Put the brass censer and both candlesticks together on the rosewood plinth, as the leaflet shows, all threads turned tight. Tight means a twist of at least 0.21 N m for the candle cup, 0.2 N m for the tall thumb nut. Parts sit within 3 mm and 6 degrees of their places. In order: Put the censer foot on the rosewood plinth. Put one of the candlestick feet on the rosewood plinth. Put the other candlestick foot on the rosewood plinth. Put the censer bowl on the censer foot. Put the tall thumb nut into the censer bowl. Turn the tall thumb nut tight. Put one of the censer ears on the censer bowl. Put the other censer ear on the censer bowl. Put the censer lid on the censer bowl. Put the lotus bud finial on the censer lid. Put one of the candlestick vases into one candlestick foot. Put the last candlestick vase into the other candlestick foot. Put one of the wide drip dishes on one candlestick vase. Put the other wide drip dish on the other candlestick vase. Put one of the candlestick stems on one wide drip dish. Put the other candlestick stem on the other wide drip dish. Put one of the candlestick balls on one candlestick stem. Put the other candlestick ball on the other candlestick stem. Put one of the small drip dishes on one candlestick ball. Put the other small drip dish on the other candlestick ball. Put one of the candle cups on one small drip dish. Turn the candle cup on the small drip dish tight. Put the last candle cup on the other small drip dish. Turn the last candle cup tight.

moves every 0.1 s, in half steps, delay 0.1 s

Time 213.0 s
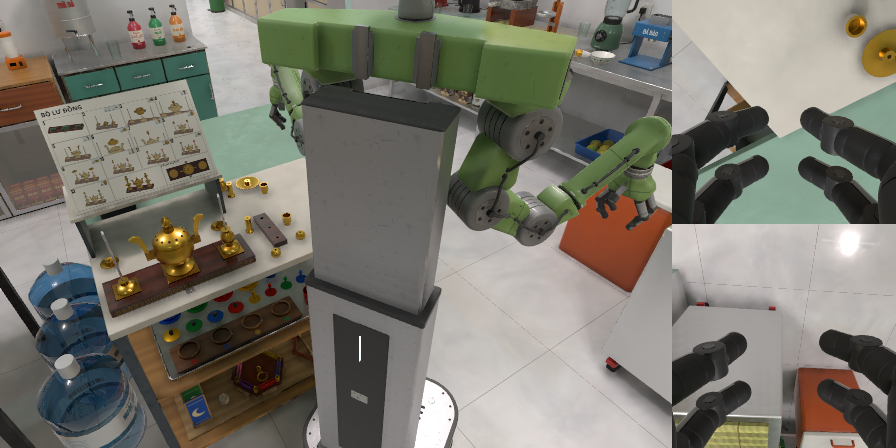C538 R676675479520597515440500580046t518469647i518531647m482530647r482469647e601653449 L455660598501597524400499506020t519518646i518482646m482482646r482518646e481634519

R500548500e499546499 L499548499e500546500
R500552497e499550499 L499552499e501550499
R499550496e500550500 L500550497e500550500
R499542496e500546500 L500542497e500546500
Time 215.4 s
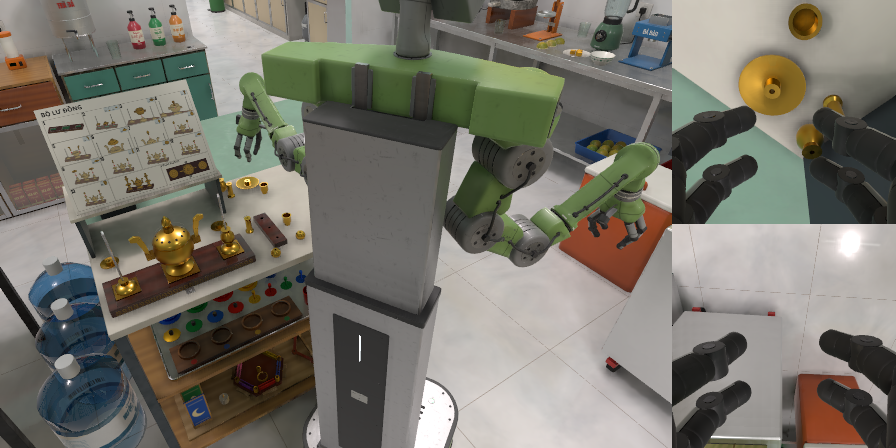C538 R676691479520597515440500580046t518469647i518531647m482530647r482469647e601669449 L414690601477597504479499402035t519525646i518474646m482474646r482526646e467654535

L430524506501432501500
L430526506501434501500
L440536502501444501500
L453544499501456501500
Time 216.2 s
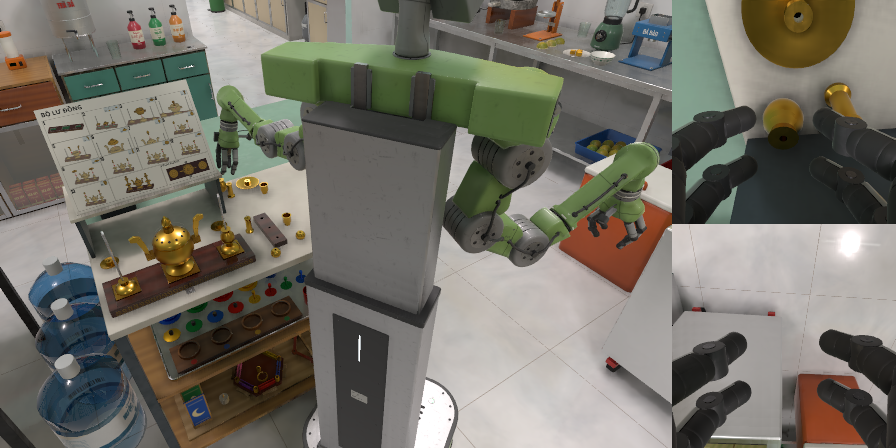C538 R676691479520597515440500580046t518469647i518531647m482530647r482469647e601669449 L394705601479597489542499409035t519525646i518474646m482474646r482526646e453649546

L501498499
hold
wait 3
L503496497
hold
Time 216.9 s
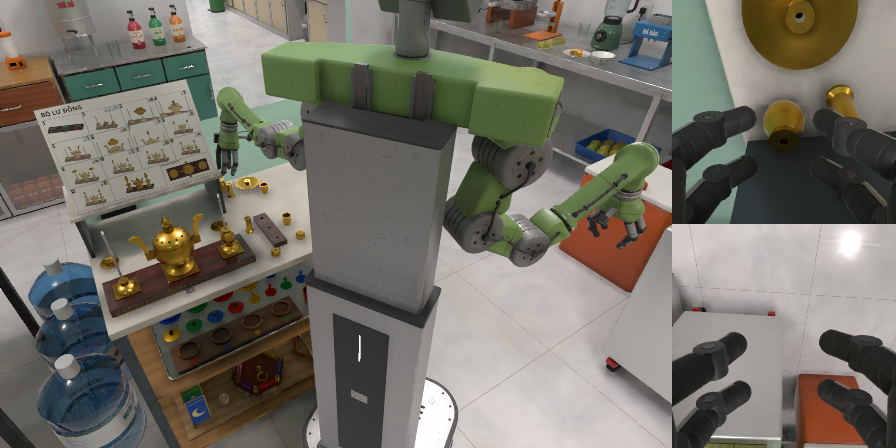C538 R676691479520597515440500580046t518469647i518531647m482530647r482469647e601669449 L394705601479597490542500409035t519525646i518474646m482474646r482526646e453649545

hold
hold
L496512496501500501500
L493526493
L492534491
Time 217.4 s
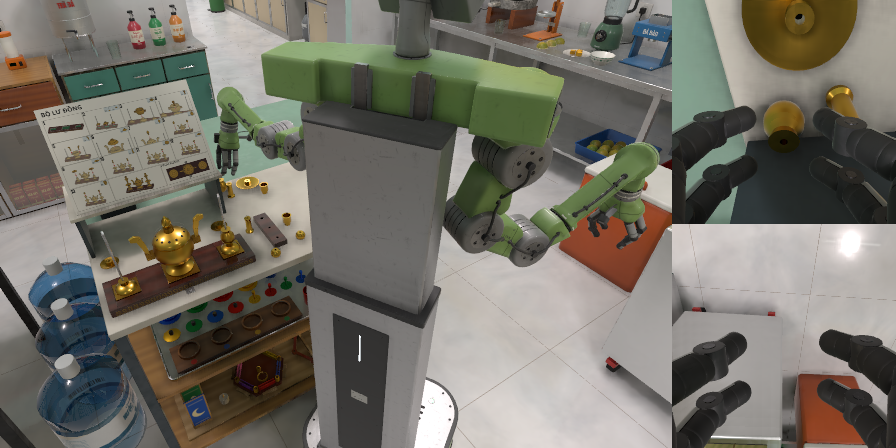C538 R676691479520597515440500580046t518469647i518531647m482530647r482469647e601669449 L394706601478597490542500409035t519525646i518474646m482474646r482526646e453650545

L492530494
L495518497
L500506497
hold
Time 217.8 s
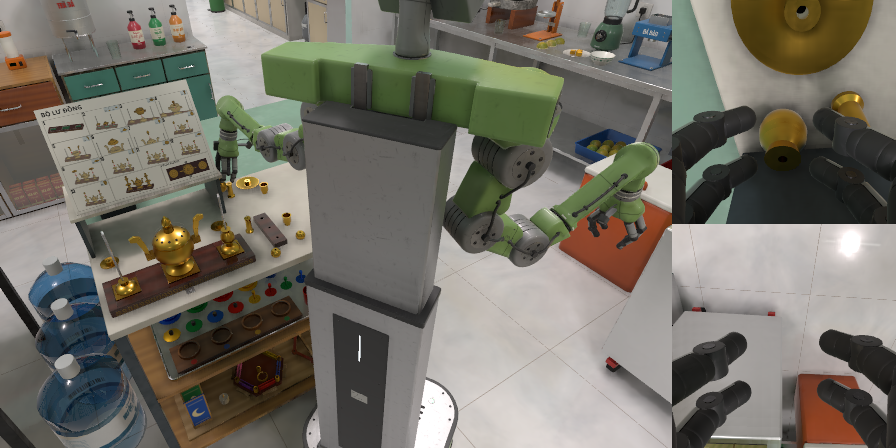C538 R676691479520597515440500580046t518469647i518531647m482530647r482469647e601669449 L392712600478597490542500409035t519525646i518474646m482474646r482526646e452652545

hold
L499506496499500501500
L496516496
L496518496
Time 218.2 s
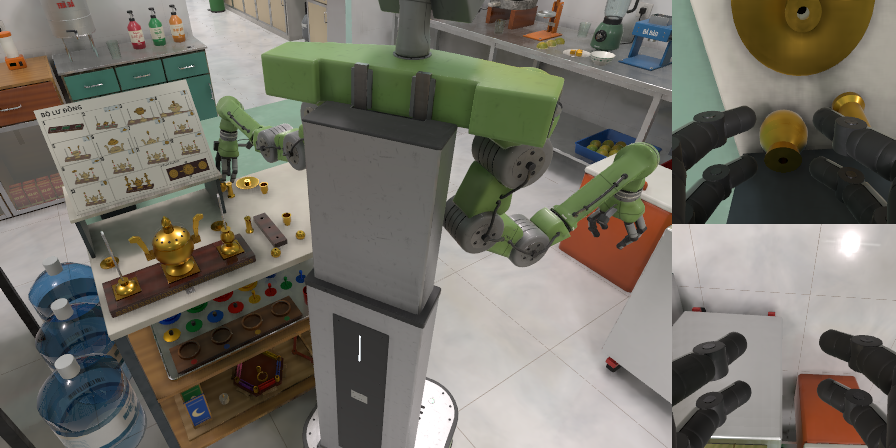C538 R676691479520597515440500580046t518469647i518531647m482530647r482469647e601669449 L392713600478597489542500409035t519525646i518474646m482474646r482526646e452652545

L497510497
L499504496
hold
hold
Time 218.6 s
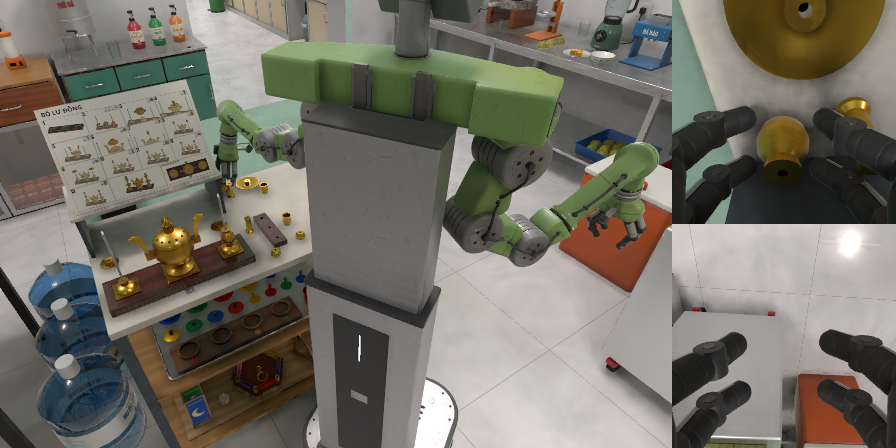C538 R676691479520597514440500580046t518469647i518531647m482530647r482469647e601669449 L391716600478597489542500409035t519525646i518474646m482474646r482526646e452652545

Lt500498500i500502500m500503500r500498500
Lt500496500i500504500m500505500r500496500
Li500504500
Lt500496500i500504500m500505500r500496500
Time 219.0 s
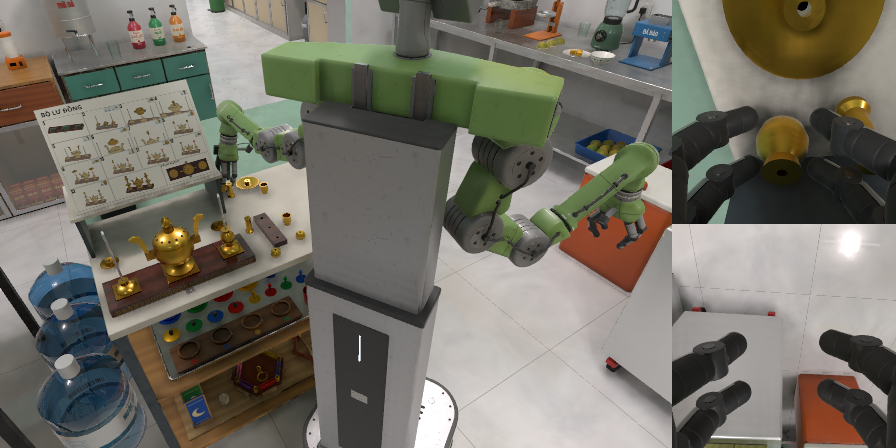C538 R676691479520597515440500580046t518469647i518531647m482530647r482469647e601669449 L391716600478597489542500409030t519523646i518477646m482477646r482524646e452652545

Lt500496500i500504500m500505500r500496500
Lt500496500i500504500m500505500r500496500
Lt500496501i500504501m500499500r500496501
Lt500496500i500504500r500496500
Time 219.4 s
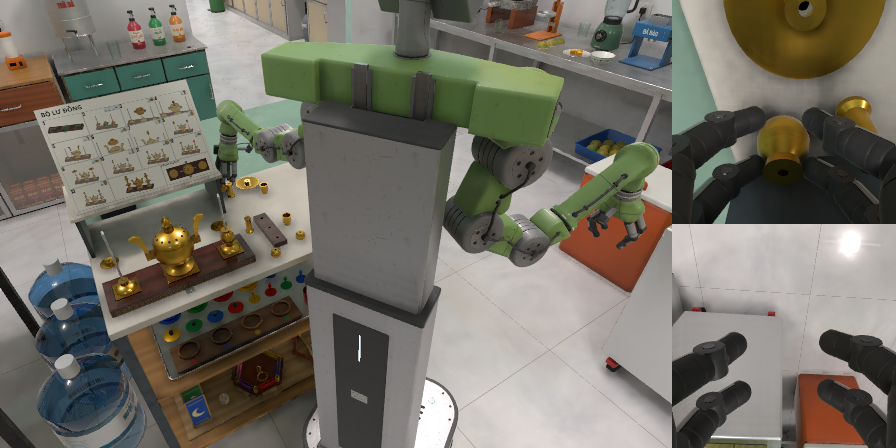C538 R676691479520597514440500580046t518469647i518531647m482530647r482469647e601669449 L391716600477597489542500409020t519517646i518482647m482480647r482520647e452652545

Lt500496500i500505500r500501500
Lt500495500i500506500
Lt500495500i500505500
L501498499t500499499i500503499m500504499r500496499
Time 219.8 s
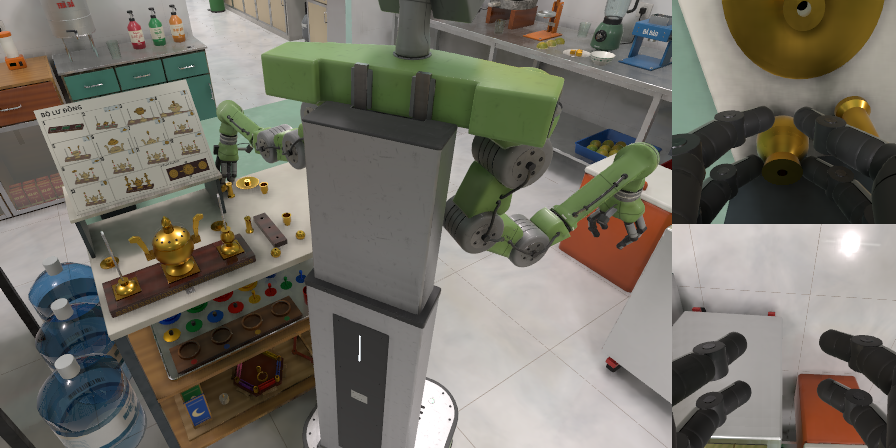C538 R676691479520597515440500580046t518469647i518531647m482530647r482469647e601669449 L391716600477597489542500409010t519512647i518487647m482479647r482520647e452652545

Lt500492496i500512494m500516495r500484495
Lt500499500i500502500m500505500r500495500
Lt500497499i500505498m500507497r500493497
Lt500491496i500514494m500519492r500481492
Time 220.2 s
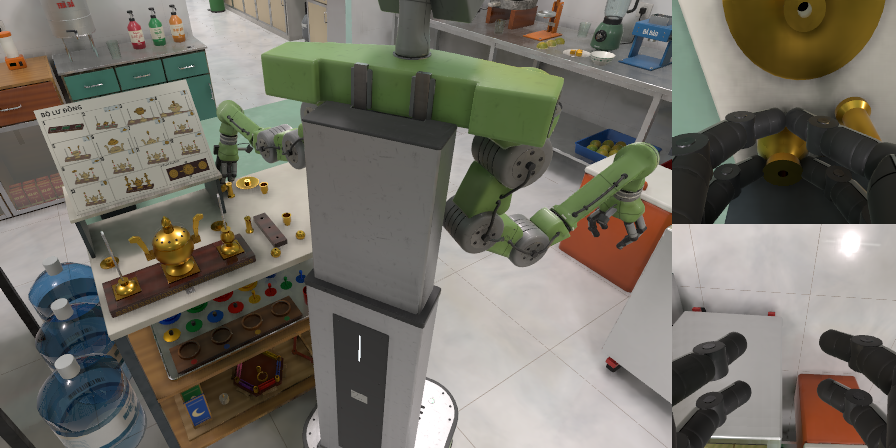C538 R676691479520597515440500580046t518469647i518531647m482530647r482469647e601669449 L391716600478597489542500409000t519508645i518493645m482481647r482518647e452652545

Lt500483490i500525485m500530484r500470484
Lt500486492i500521488m500527487r500473487
Lt500493497i500511495m500518494r500482493
Lt500501500i500501500m500507498r500493498
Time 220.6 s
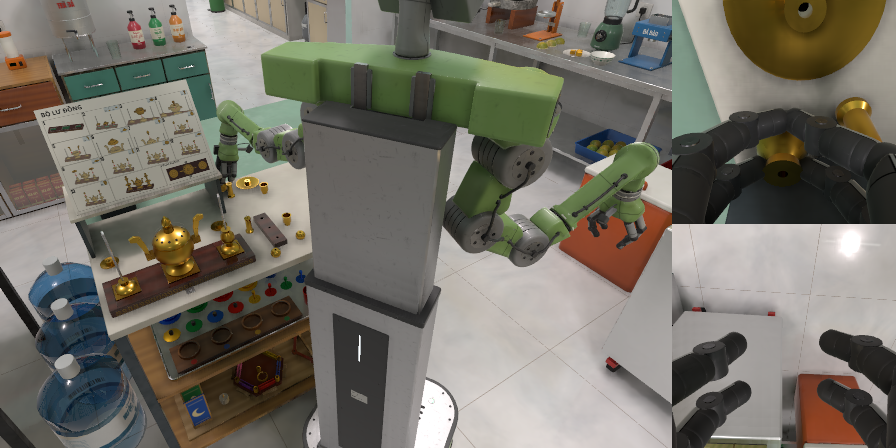C538 R676691480520597514440500580046t518469647i518531647m482530647r482469647e601669449 L391716600478597489542500409000t519506644i518496643m482482646r482517646e452652545

Lt500504501i500496501m500503499r500497499
Li500496501
hold
Lt500493497i500509495m500515494r500485494
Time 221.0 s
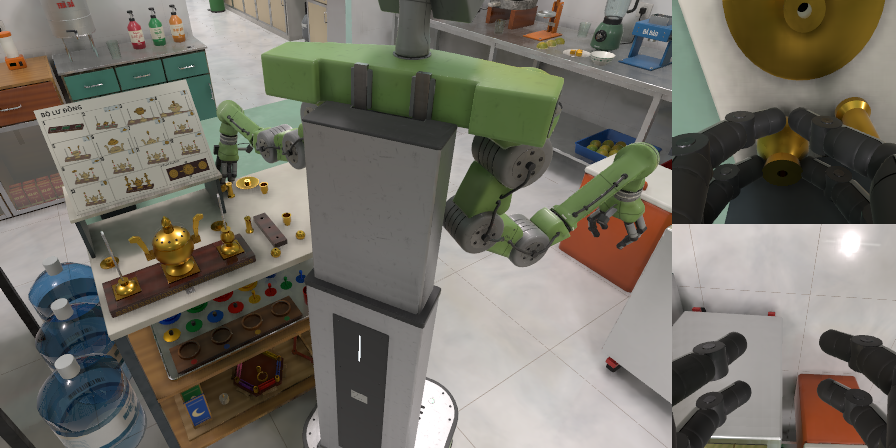C538 R676691479520597515440500580046t518469647i518531647m482530647r482469647e601669449 L391716600478597489542500409002t519510645i518493645m482481646r482518646e452652545

Lt500484492i500521488m500527488r500474488
Lt500482490i500524485m500531484r500469484
Lt500490495i500514492m500522490r500478490
Lt500498499i500504499m500513496r500488496
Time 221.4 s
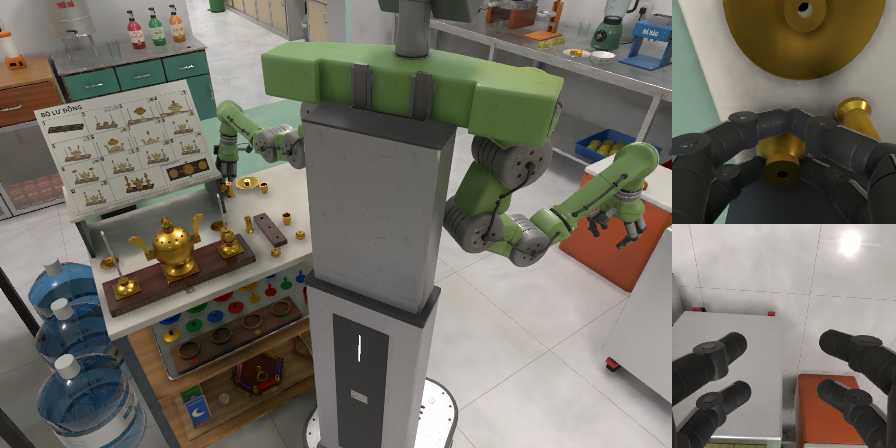C538 R676691479520597514440500580046t518469647i518531647m482530647r482469647e601669449 L391716600478597489542500409000t519506643i518496643m482482646r482517646e452652545

Lt500505501i500495502m500503499r500497499
Lt500505501i500495502
Lt500503501
Lt500493497i500509496m500515494r500485494
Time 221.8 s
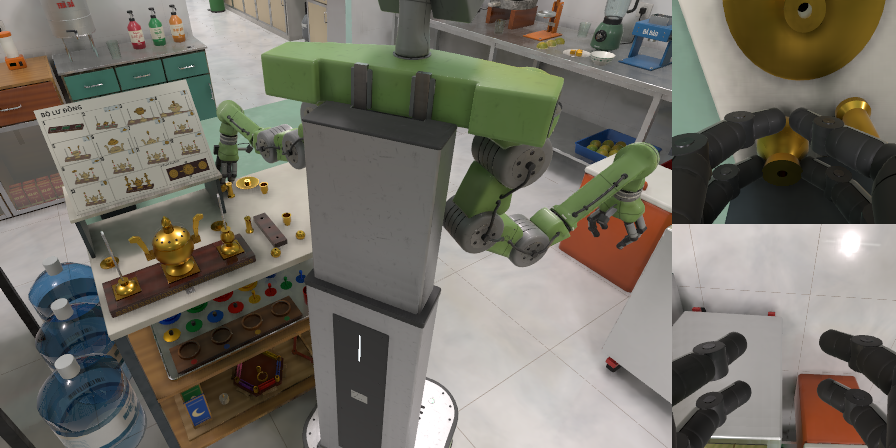C538 R676691479520597515440500580046t518469647i518531647m482530647r482469647e601669449 L391716600478597489542500409003t519511645i518492644m482481646r482518646e452652545

Lt500484493i500521489m500527488r500474488
Lt500482491i500524486m500531485r500470485
Lt500487494i500518490m500527488r500474488
Lt500495497i500508495m500517493r500483493
Lt500502501i500499501m500507498r500493498
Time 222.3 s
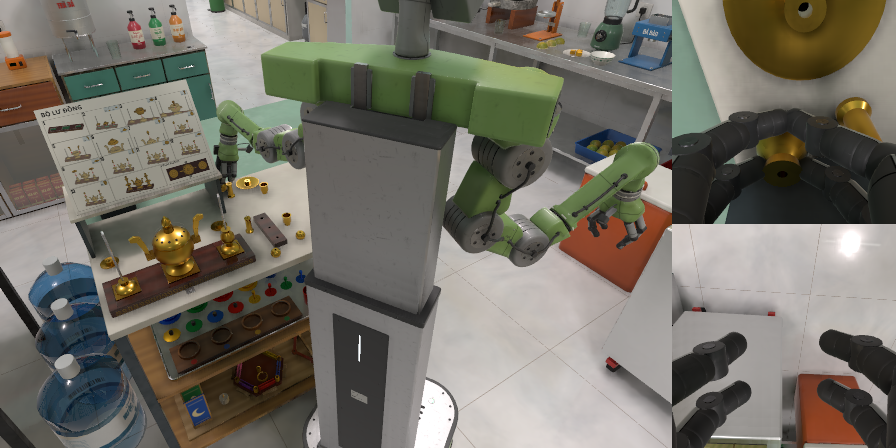C538 R676691479520597514440500580046t518469647i518531647m482530647r482469647e601669449 L391716600478597489542500409000t519506643i518496643m482482646r482517646e452652545

Lt500505501i500494502m500503499r500497499
hold
Lt500499499i500501499m500509497r500492497
Lt500489495i500515492m500521491r500480491
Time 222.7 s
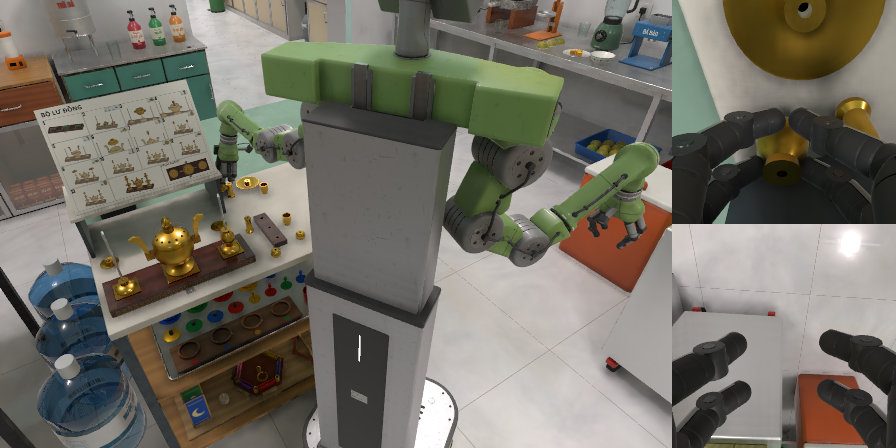C538 R676691479520597515440500580046t518469647i518531647m482530647r482469647e601669449 L391716600478597489542500409003t519511644i518492644m482481646r482518646e452652545

Lt500481491i500526485m500532485r500469485
Lt500485492i500522487r500470485
Lt500492496i500513494m500522491r500478491
Lt500499499i500503499m500513495r500488495
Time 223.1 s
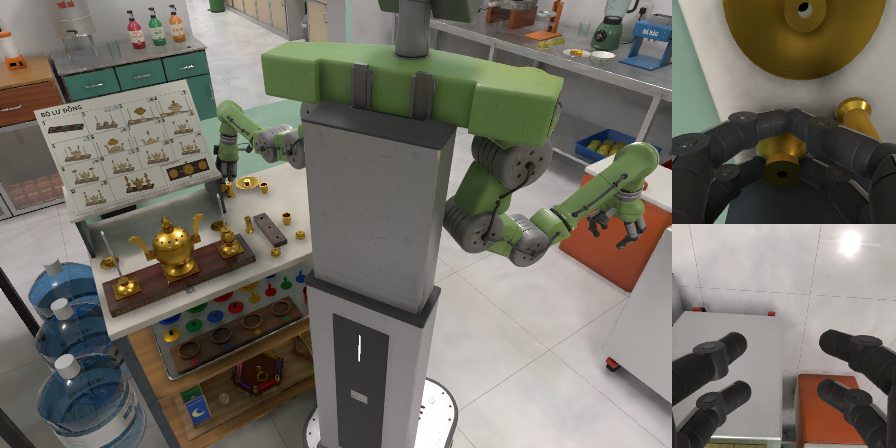C538 R676691479520597514440500580046t518469647i518531647m482530647r482469647e601669449 L391716600478597489542500409000t519507643i518496642m482482646r482516646e452652545

Lt500506502i500494503m500503499r500498499
Li500494502
Li500495502r500497499
Lt500493497i500509496m500515495r500485495
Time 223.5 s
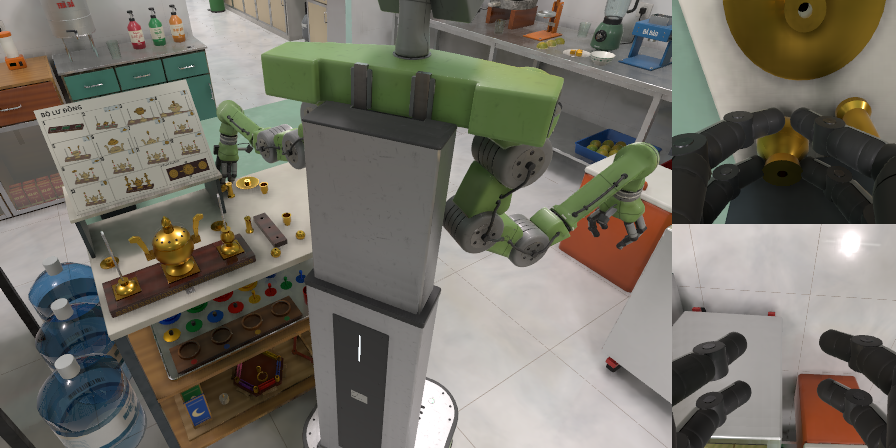C538 R676691479520597515440500580046t518469647i518531647m482530647r482469647e601669449 L391716600478597489542500409004t519512645i518491644m482481646r482518646e452652545

Lt500484492i500521488m500527488r500474488
Lt500481490i500525485m500531484r500470484
Lt500488494i500517490m500527487r500474487
Lt500495498i500508496m500517493r500483493
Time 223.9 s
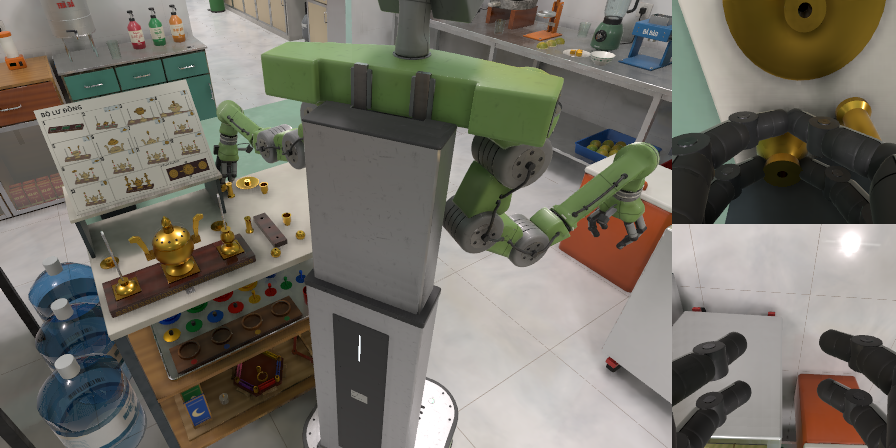C538 R676691479520597514440500580046t518469647i518531647m482530647r482469647e601669449 L391716600478597489542500409000t519507643i518496642m482482646r482517646e452652545

Lt500502501i500498501m500507498r500493498
Lt500506502i500493503m500503499r500497499
Lr500497499
Lt500498499i500502499m500510496r500490496
Lt500487495i500517492m500522491r500478491
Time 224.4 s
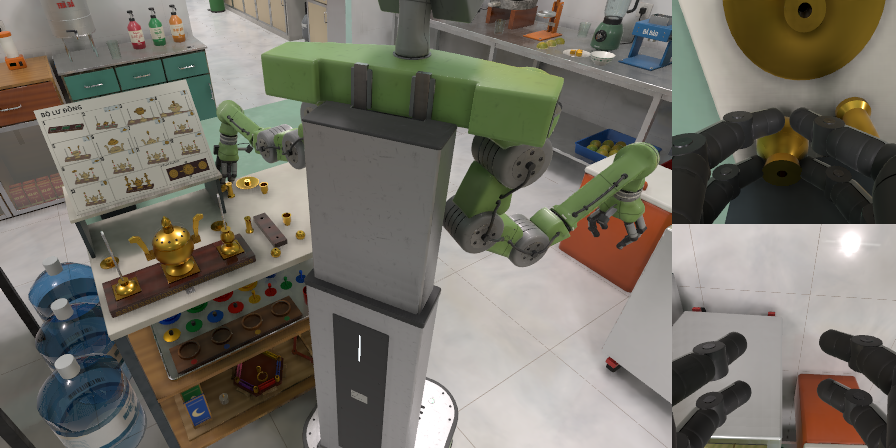C538 R676691479520597515440500580046t518469647i518531647m482530647r482469647e601669449 L391716600478597489542500409005t519512645i518491644m482481646r482518646e452652545

Lt500481490i500526484m500531484r500470484
Lt500485492i500521487m500531485r500470485
L500494497t500493496i500511494m500522491r500480491
L500490497t499500500i500502500m500512496r500489496
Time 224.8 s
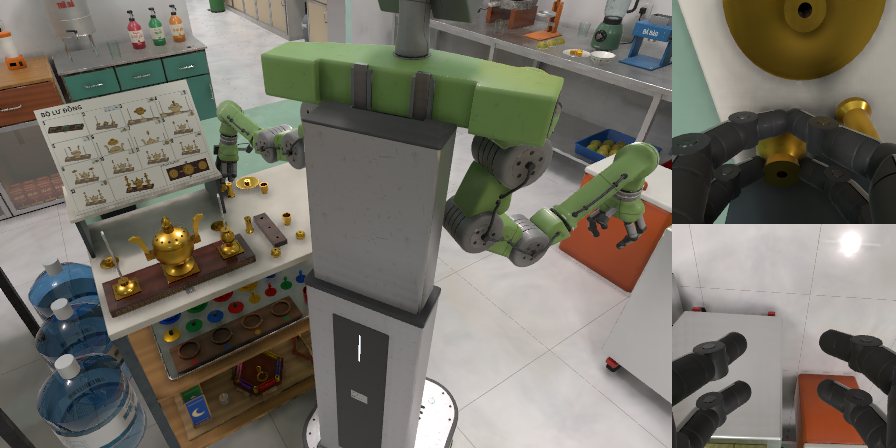C538 R676691479520597514440500580046t518469647i518531647m482530647r482469647e601669449 L391716600478597489542500409000t519506643i518496642m482482646r482516646e452652545

L500482497t499506502i500493503m500503499r500498499
L500472497t500505502m500503499
L500462497
L501454499t500492497i500510495m500516494r500483494
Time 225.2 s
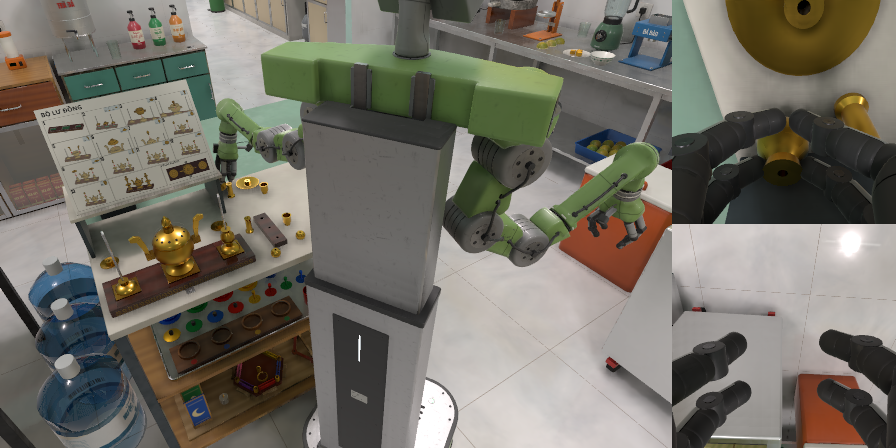C538 R676691480520597514440500580046t518469647i518531647m482530647r482469647e601669449 L391714600478597489542500409004t518511645i518492644m482481646r482518646e452652545

L503464497t500483492i500523488m500527488r500473488
L502484496t500482490i500525485m500525487r500475487
L500496497t500488494i500517491m500513494r500487494
Lt500495498i500507497m500503499r500497499
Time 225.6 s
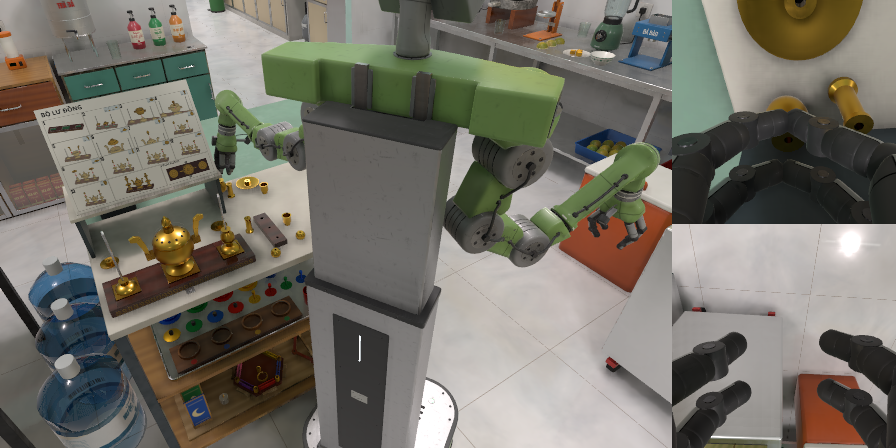C538 R676691479520597515440500580046t518469647i518531647m482530647r482469647e601669449 L391707600477597490542500409000t519507643i518496642m482494641r482505641e452650545

Lt500502501i500497502m500493503r500507503
Lt500505502i500494503m500490504r500510504
Lm500492503r500508503
Lt500497499i500504498m500503499r500497499
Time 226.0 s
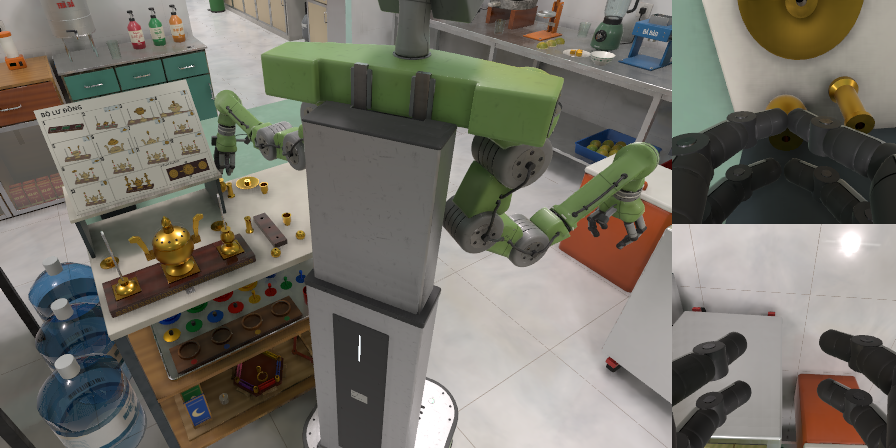C538 R676691479520597514440500580046t518469647i518531647m482530647r482469647e601669449 L391707600478597489542500409000t519509644i518494644m482489644r482510644e452650545

Lt500486493i500518490m500518491r500482491
Lt500481490i500526484m500526486r500475486
Lt500486492i500520488m500517491r500483490
Lt500493497i500510495m500506498r500494498
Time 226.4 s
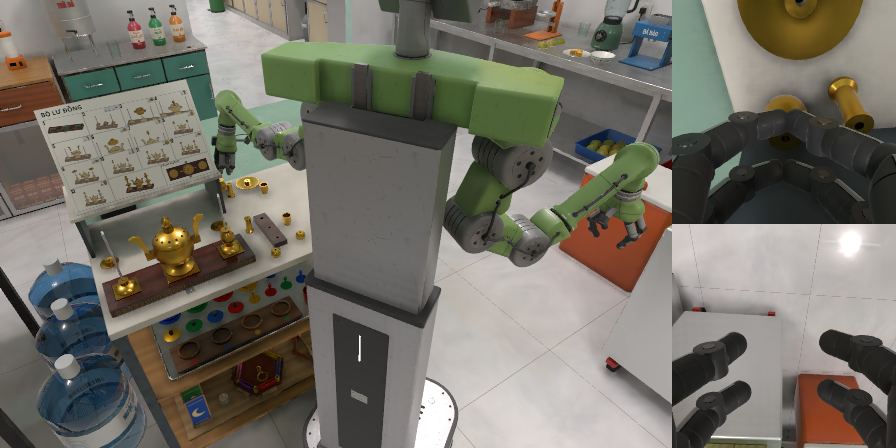C538 R676691479520597515440500580046t518469647i518531647m482530647r482469647e601669449 L391707600478597489542500409000t519507643i518496642m482494641r482505641e452650545

Lt500501500i500501500m500496502r500504502
Lt500505502i500494503m500490504r500510504
Lr500509503
Lt500501500i500498501m500496501r500504501
Lt500490495i500513493m500512494r500488494
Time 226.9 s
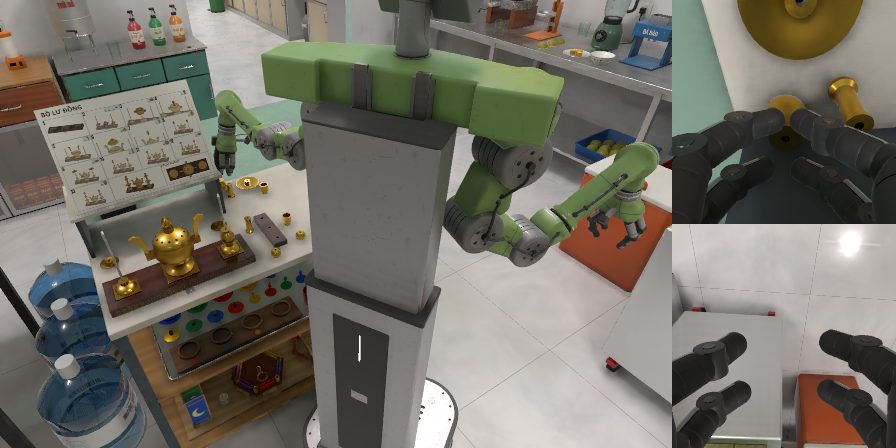C538 R676691479520597515440500580046t518469647i518531647m482530647r482469647e601669449 L391707600478597489542500409004t519511645i518492645m482486645r482514645e452650545

Lt500482490i500524485m500524487r500476487
Lt500483492i500523486m500523488r500477488
Lt500490495i500515492m500510495r500490495
Lt500497499i500505498m500501500r500499500
Lt500504502i500495502m500491504r500509504
Lt500505502i500494503m500490504r500510504
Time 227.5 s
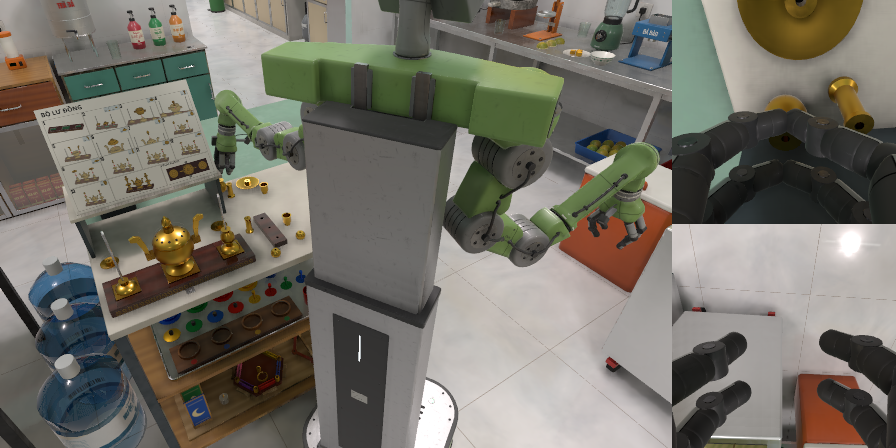C538 R676691479520597515440500580046t518469647i518531647m482530647r482469647e601669449 L391707600478597489542500409000t519507643i518495643m482493642r482506642e452650545

Li500495502
Lt500496498i500507497m500505498r500495498
Lt500486493i500520489m500519491r500481491
Lt500481490i500526484m500526486r500474486
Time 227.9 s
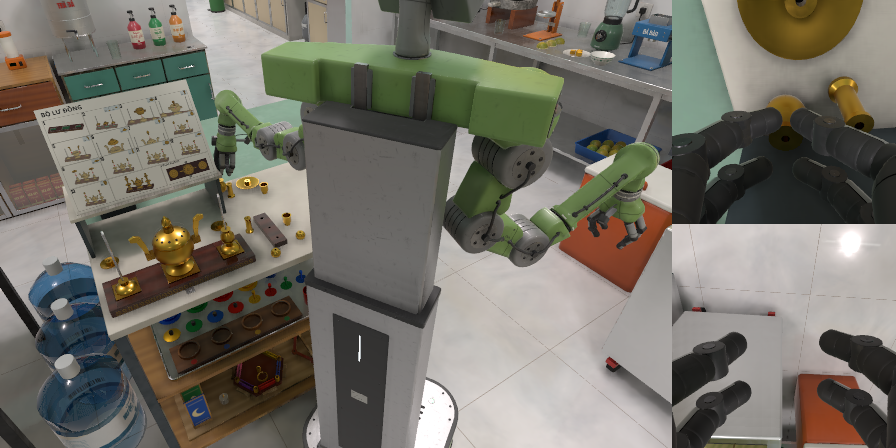C538 R676691479520597515440500580046t518469647i518531647m482530647r482469647e601669449 L391707600478597489542500409002t519510644i518492644m482486645r482513644e452650545

Lt500486492i500519488m500517491r500483491
Lt500493497i500510495m500506498r500494498
Lt500501500i500501500m500496502r500504502
Lt500505502i500494503m500490504r500510504
hold
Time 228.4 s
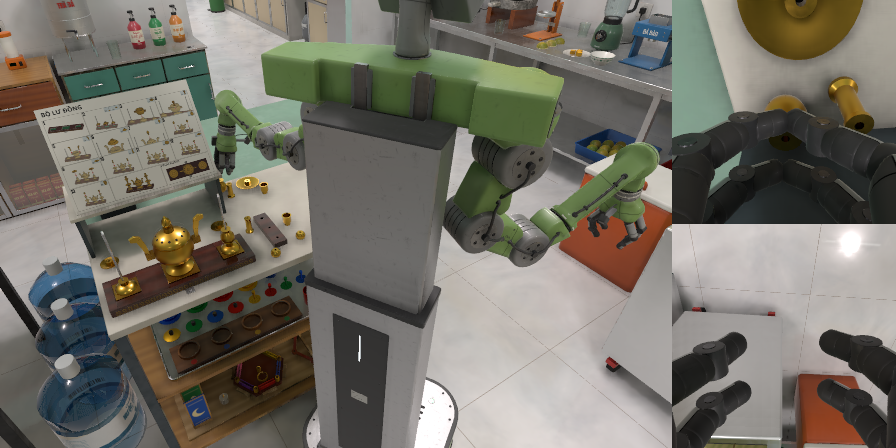C538 R676691479520597515440500580046t518469647i518531647m482530647r482469647e601669449 L391707600477597489542500409000t519508643i518496643m482493642r482506642e452650545

hold
L495500494502492496500t500495498i500507497m500506498r500494498
L488504489505484493500t500495498i500506497m500507497r500493497
L484506488508482491500t500501500i500499500m500502500r500498500
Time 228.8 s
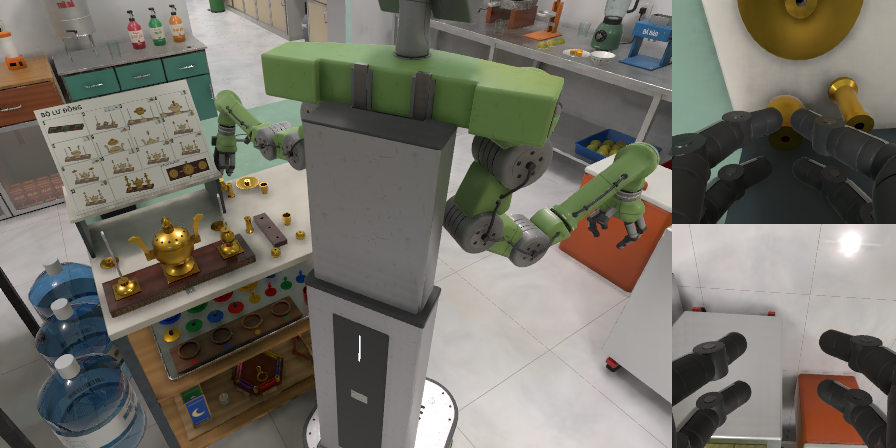C538 R676691479520597515440500580046t518469647i518531647m482530647r482469647e601669449 L391707599479597489543500410002t519510644i518492645m482486645r482513645e451650545

L485506489505482490500t500508503i500490503m500495503r500506503
L491502492503488495500t500508503i500489504
Li500492502m500496502
hold
